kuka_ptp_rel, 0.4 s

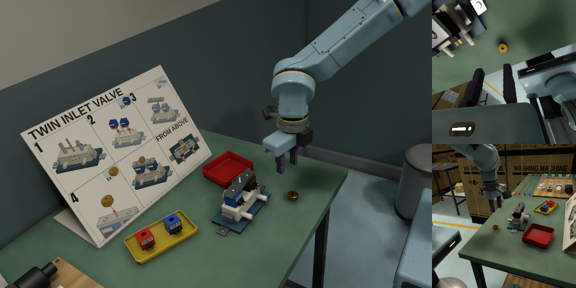R joints 1 17 31 114 -27 60 -147, 442 173 110, 0 1 -100, -25 -97 -1, 36. Torso joints 446. Base. Camera 160 803 603, 53 -66 -53, -82 -57 -11

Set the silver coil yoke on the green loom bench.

PTP_REL {A1 -8.56, A2 3.12, A3 -5.57, A4 -10.34, A5 -1.37, A6 8.14, A7 28.59}
